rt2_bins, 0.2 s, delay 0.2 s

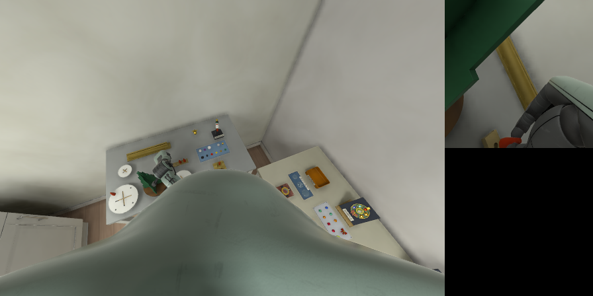R 483 336 858, 26 -18 -95, 70 71 6, 0, tips 19 41 148, 22 67 150, 8 53 79, -13 50 70. Base. Camera 96 0 1728, 49 0 -87, -1 -100 0

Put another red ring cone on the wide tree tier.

0 128 128 128 128 128 128 255 128 128 128 128 128 128 128 129 127 128 129 127 128 128 128
